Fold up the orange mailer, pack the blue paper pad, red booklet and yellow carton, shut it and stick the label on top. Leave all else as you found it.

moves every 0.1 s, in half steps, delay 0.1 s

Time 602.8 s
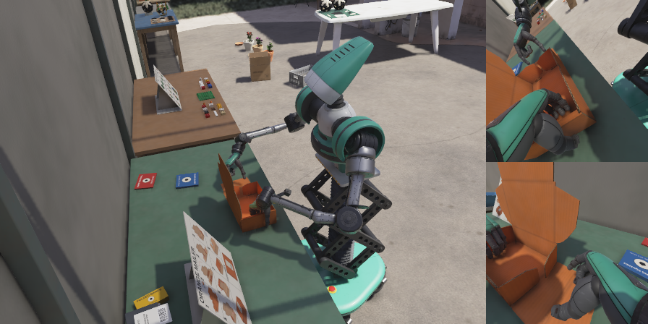C532 R473765641524581446415491448051t515502625i515592625m506544574r490540566l478539559e554731721 L504775571504600495533494406048t515484625i521420626m504423626r487422621l472420609e581732513

R520510438495528484500 Li500501500
R519510432 Li500502500m500495502
R515508435
R512504441 Li500503500
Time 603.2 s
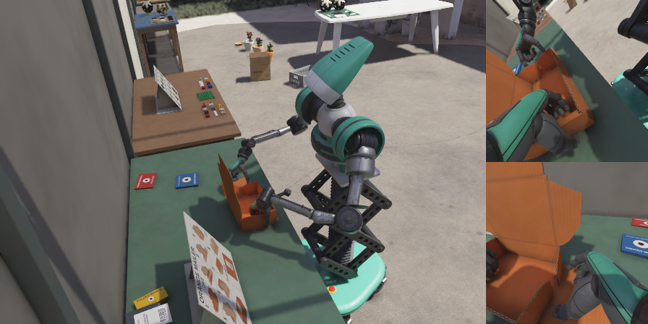C532 R477767629521576439406499467051t515502625i515592625m506544574r490540566l478539559e557735717 L504775571504600495533494406048t515484625i521420626m504423626r487422621l472420609e581732513

R510502445
R512502445
R512502445 Li500504500m501494503
R510500445
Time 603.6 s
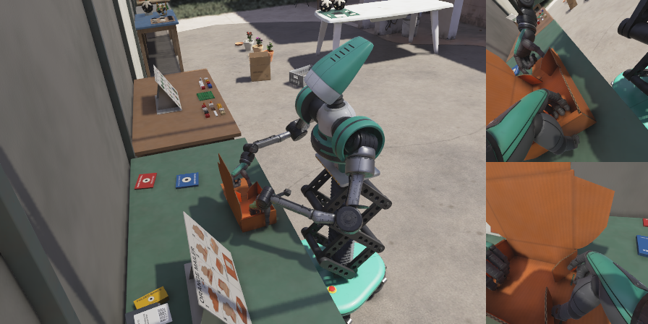C532 R480767617521577439406499467051t514502625i514592625m506544574r490540566l478539559e555740711 L504775571504600495533494406048t515484625i521420625m504423625r487422621l472420609e581732513

R507500457i501500500
R506502477i501501500 Li500505500
R514502495t501500499 Lm500493502
R528502506 Li500506500
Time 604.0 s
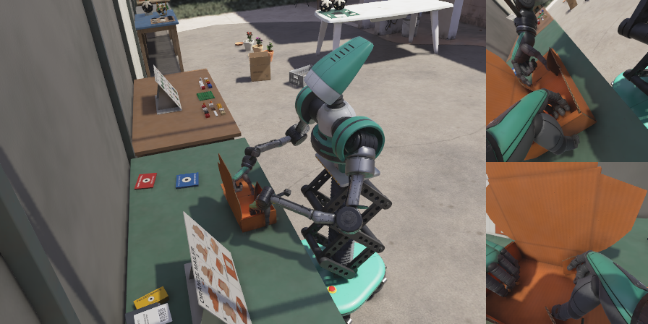C532 R482767609521577439406499467051t514502625i515591625m506544574r490540566l478539559e555743705 L504775571504600495534494406048t515484625i521420625m504423625r487422621l472420609e581732513

R527502512
R513502515t501499500
R492502523 Li500507500
R472502532t500498500
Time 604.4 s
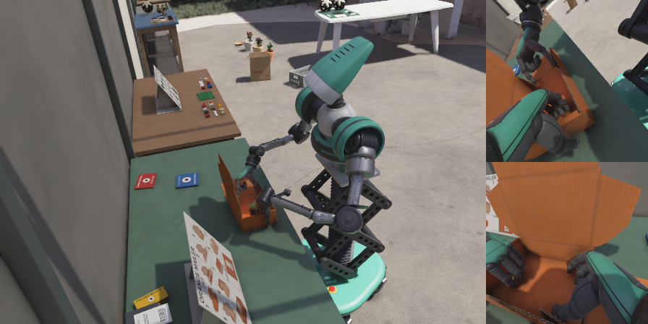C532 R487767611521577439406499467050t515503624i515592625m506544574r490540566l478539559e559742709 L504775571505600495534494406048t515484625i521420625m504423625r487422621l472420609e581732513

R465500539t500498500 Li500508500
R467500538
R474502534 Li500509500m500492503
R482500527 Li500509499m500492502
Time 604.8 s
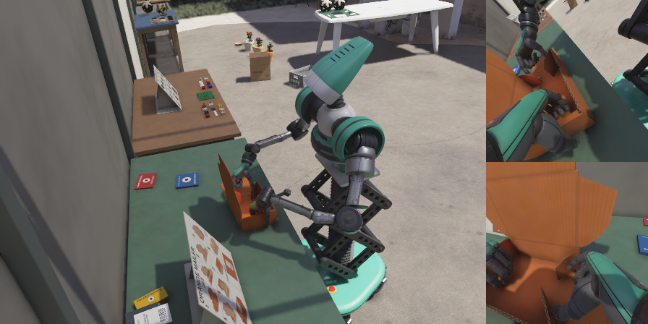C532 R481767619521576439406499467051t516502624i515592625m506544574r490540566l478539559e557739713 L504775571505600495534494406048t515484625i521420626m504423625r487422621l472420609e581732513

R484496533t499500500
R483488547
R483484543 Li500510500
R489492521 Lm500491503
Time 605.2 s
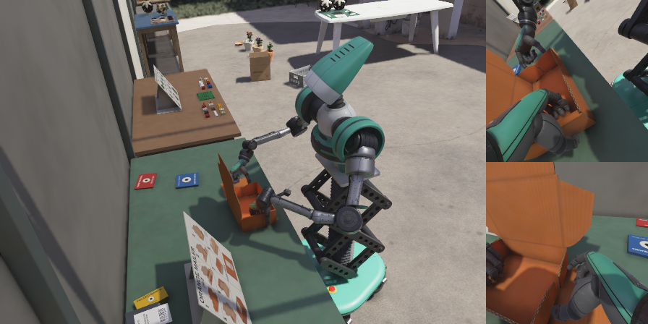C532 R477766627521577439406499467052t515501624i515592625m506544574r490540566l478539559e556735718 L504775571505600495534494406047t515484625i521421625m504423625r487422621l472420609e581732513

R496500504
Li500510499
Li500511499
R495498508502492504500t501504497i500494493
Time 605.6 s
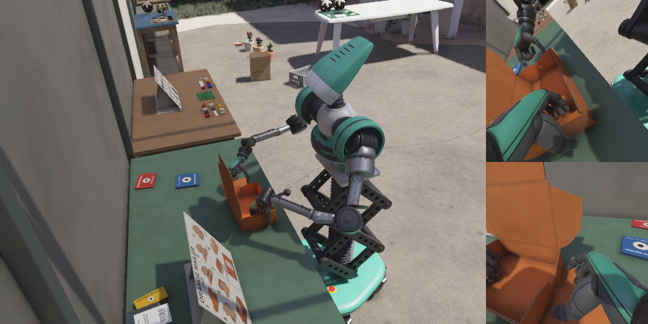C532 R476765630521577439406499467052t515501624i515592625m506544574r490540566l478539559e556733719 L504775571505600495534494406047t515484625i521421626m504423625r487422621l472420609e581732513

R486494529505476512500t501510491i500488485 Lm501491503
R481494537505462520500t501513484i500488485 Li500501500
R482498531506456524500t501514494i500494502m500500499r500500499l501500499 Li500499500
R486500523508452524500t499499497i500501498m500500501r501500500l501500500 Li500497500
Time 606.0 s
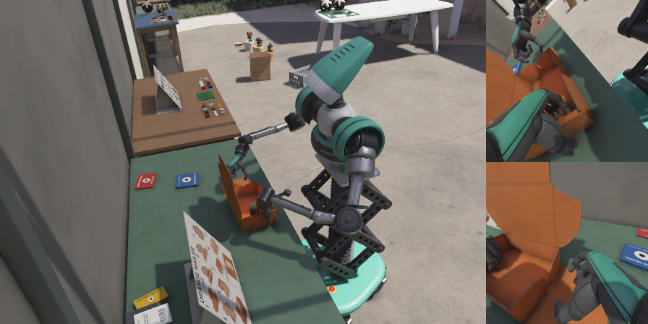C532 R475764636524580445412493452035t516512616i515580612m506544574r490540566l478539559e554730721 L504775571504600494534493406043t515484625i521431625m504421624r487422621l472420609e581732513

R489500517508452524500t499500496i500499496 Li500495500
R489502517508452526500t499507495i501491493m500500499r500500499l500500499 Li500494500m500493504
R489502519508452526500t500498498i500501498m501500500r499500500l500500501 Li500493501
R489502521508452526500t500500501i500499499m501500500l500500501 Li500493501
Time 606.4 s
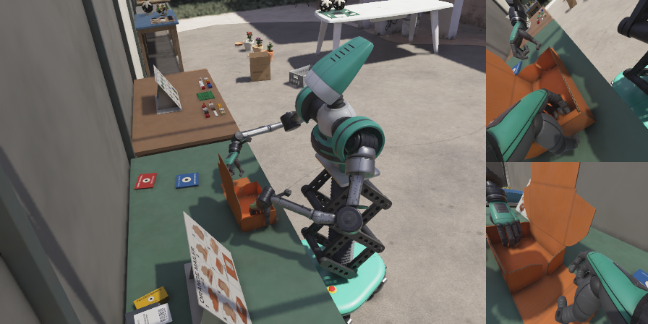C532 R472764641525587458437482425029t515516610i516577610m506544574r491540566l479539559e547729719 L504775571504600494533493406045t515484625i521428624m504421624r487422621l472420609e581732513

R489502519508452526500t501496498i500504498m500500501r500500501l500500501 Li500493501
R489502519508452526500t500500497 Li500492501m500494505
R491502519508452524500
R491502519508452524500 Li500492501
